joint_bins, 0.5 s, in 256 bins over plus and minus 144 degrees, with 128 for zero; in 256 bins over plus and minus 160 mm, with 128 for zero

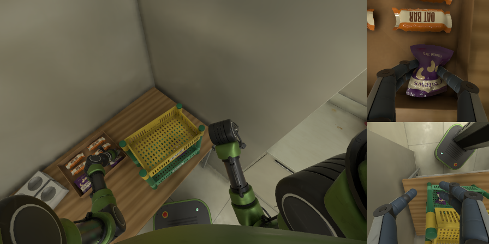R joints -12 -16 136 -35 -97 -130, 365 -224 318, 0 0 -100, -64 77 0, 44, tips 0 -31 146, 12 30 146, -12 30 147. L joints 28 0 68 48 -52 67, 485 376 25, 27 22 -94, 62 -78 -1, 37, tips 0 25 146, 12 -25 147, -12 -33 146. Torso joints 831. Base. Camera 98 -9 1021, 50 -7 -86, -14 -99 0

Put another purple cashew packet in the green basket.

128 128 128 128 128 128 89 128 128 128 128 128 128 128 128 128 128 126 134 126 125 132 31 128 127 128 128 129 128 128 129 127 128 128 128 128
